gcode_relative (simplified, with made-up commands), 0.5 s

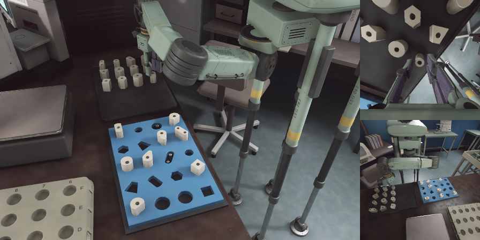R 539 -214 61, -1 -1 -100, -85 -53 1, 33. Base. Camera 753 801 659, -23 -73 -64, -95 31 0

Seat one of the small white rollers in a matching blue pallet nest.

G91 G1 X-0.1 Y-0.2 Z-14.2 A0.0 B0.0 C0.5 S16.3
